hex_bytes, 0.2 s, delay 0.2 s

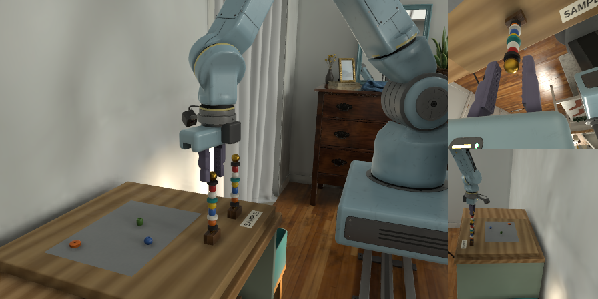R -11 222 665, 1 100 0, 63 -1 78, 28. Base. Camera 1144, 0 26 96, 100 -1 0

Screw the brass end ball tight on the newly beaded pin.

8257F97FF7FA8055CB9B1800800800
